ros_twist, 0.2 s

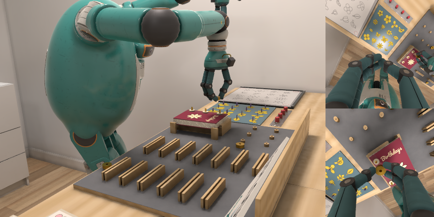R 402 -264 132, 0 -1 -100, -89 -47 1, 15, tips 0 -16 145, 12 15 147, -12 17 147. L 468 -18 336, 0 0 -100, -1 -100 0, 0, tips 0 5 144, 12 -4 147, -12 -4 147. Base. Camera 208 -1293 375, 1 97 -26, 100 -2 -5

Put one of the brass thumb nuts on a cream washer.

right_twist: {linear: {x: 0.003, y: -0.003, z: -0.014}, angular: {x: 0.01, y: 0.01, z: 0.14}}
right_gripper: {position: 0.000}
right_thumb: {thumb_x: 0.000, thumb_y: 0.000, thumb_z: 0.000}
right_index: {index_x: 0.000, index_y: 0.000, index_z: 0.000}
right_middle: {middle_x: 0.000, middle_y: 0.000, middle_z: 0.000}
left_twist: {linear: {x: 0.000, y: 0.000, z: 0.000}, angular: {x: 0.00, y: 0.00, z: 0.00}}
left_gripper: {position: 0.000}
left_thumb: {thumb_x: 0.000, thumb_y: 0.000, thumb_z: 0.000}
left_index: {index_x: 0.000, index_y: 0.000, index_z: 0.000}
left_middle: {middle_x: 0.000, middle_y: 0.000, middle_z: 0.000}
cmd_vel: {linear: {x: 0.000, y: 0.000}, angular: {z: 0.00}}
